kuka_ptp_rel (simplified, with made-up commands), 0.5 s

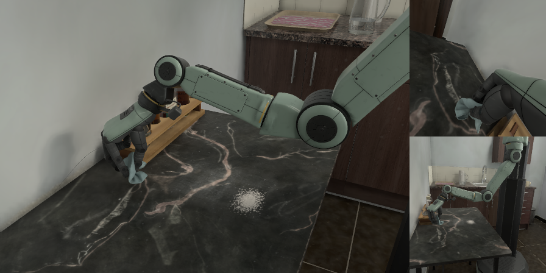R joints 49 28 78 22 -74 -34, 577 -436 58, 2 0 -100, 97 -25 2, 1, tips 19 39 149, 31 58 149, 10 59 151, -13 50 70. Torso joints 614. Base. Camera 744 317 548, -40 -79 -47, -89 45 0

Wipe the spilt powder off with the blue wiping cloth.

PTP_REL {A1 3.00, A2 -12.45, A3 22.55, A4 5.56, A5 -15.55, A6 -6.92}
GRIP(0.0)
SET_ring({ring_x 0.0, ring_y 1.4, ring_z -1.9})
